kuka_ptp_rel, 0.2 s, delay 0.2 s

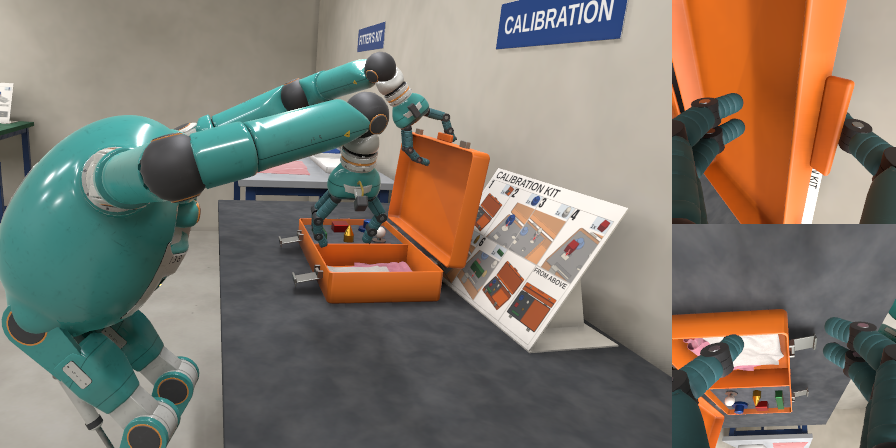R joints 115 88 -65 89 121 -97 -157, 517 -293 175, -7 34 -94, -98 -20 0, 66, tips 0 -42 145, 12 40 147, -12 41 147. L joints 145 40 -85 59 -103 84 62, 732 74 303, 65 14 -75, 73 17 66, 70, tips 0 46 145, 12 -41 147, -12 -41 146. Torso joints 340. Base. Camera 487 -1234 441, 1 97 -25, 100 0 7

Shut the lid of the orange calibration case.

R: PTP_REL {A1 -0.12, A2 0.08, A3 -0.02, A4 0.12, A5 0.02, A6 0.11, A7 -0.03}
R: GRIP(66.0)
L: PTP_REL {A1 2.14, A2 2.27, A3 -0.46, A4 8.75, A5 1.82, A6 2.37, A7 6.34}
L: GRIP(52.7)
L: SET_thumb({thumb_x 0.0, thumb_y -2.3, thumb_z 0.0})
